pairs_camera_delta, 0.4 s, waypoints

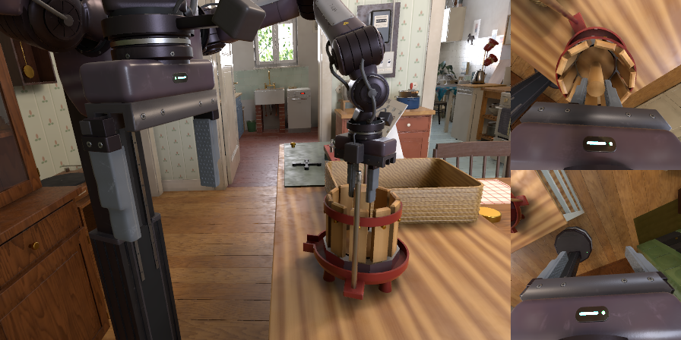R -76 24 298, 6 95 31, -42 31 -85, 110. L 222 49 658, 6 95 31, 62 21 -75, 31. Base. Camera 447, -6 -95 -31

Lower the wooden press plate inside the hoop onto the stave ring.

R: position x=+0 y=+0 z=+0 rotation rx=-0.1 ry=+0.0 rz=+0.0 | L: position x=+0 y=+4 z=+1 grip=-31 | base forward=+0 left=+0 turn_left=+0.0
